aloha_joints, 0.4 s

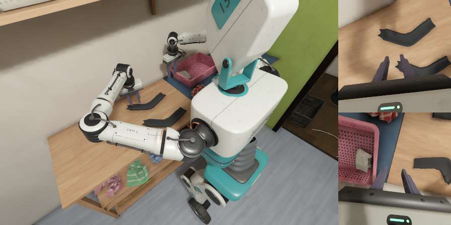R joints 108 23 -110 67 -75 79 -141, 607 -166 136, 14 0 -99, -4 100 -1, 47. L joints 106 42 -98 95 95 -80 34, 542 188 151, 22 -8 -97, -32 -95 1, 37. Torso joints 302. Base. Camera -118 419 773, 54 -38 -75, -66 -75 -9
[1.844, 0.732, -1.710, 1.651, 1.650, -1.398, 0.588, 0.29, 1.887, 0.403, -1.923, 1.172, -1.309, 1.378, -2.466, 0.37, 0.302, 0.000, 0.000, 0.000]

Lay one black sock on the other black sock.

[1.709, 0.583, -1.698, 1.324, 1.632, -1.317, 0.264, 0.29, 1.812, 0.253, -1.903, 1.102, -1.329, 1.333, -2.437, 0.31, 0.302, 0.000, 0.000, 0.000]
